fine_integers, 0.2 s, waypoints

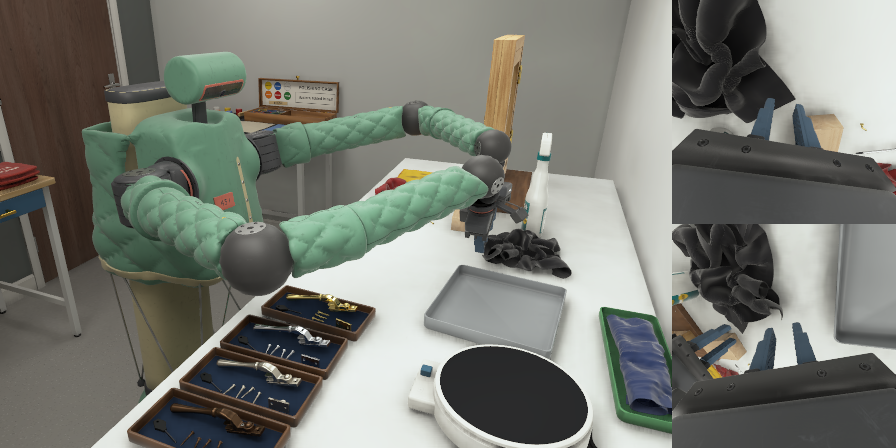R 835 46 67, 0 45 -89, 0 -89 -45, 25. L 807 214 45, 0 0 -100, -98 18 0, 27. Base. Camera 1004 -1059 558, -41 83 -39, 90 45 0
83479,4583,6714,-26735,-31,-68,2457,80727,21376,4468,20114,-24099,-11,2703,0,0,0

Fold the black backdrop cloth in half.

83927,5311,6122,-26607,62,-20,2457,80671,21327,3878,19878,-24271,-18,2703,-7,5,3
